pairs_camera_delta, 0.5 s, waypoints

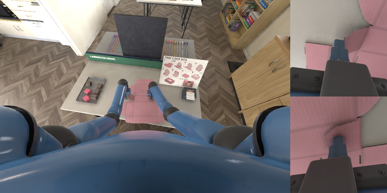R 67 13 1003, 1 45 89, 100 -1 0, 0. L -180 -2 970, -2 45 89, 100 0 2, 0. Base. Head 0 63. Camera 920, 0 -46 -89

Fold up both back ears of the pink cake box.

R: position x=-1 y=+4 z=+8 rotation rx=-0.1 ry=-0.3 rz=+0.1 | L: position x=+77 y=-4 z=-3 rotation rx=-0.3 ry=+0.8 rz=-0.3 | base forward=+0 left=+0 turn_left=-0.1
